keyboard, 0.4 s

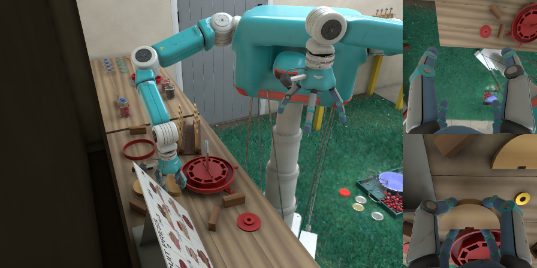R -133 776 901, 1 100 0, 40 0 91, 59, tips 0 -37 123, 37 0 123, 0 35 123, -36 0 123. L 255 403 718, 0 100 0, -93 0 36, 126, tips 0 73 123, 73 0 123, 0 -73 123, -73 0 123. Base. Camera 1664, -2 53 85, 100 3 0

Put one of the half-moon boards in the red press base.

R> d57 r14 w56 x15
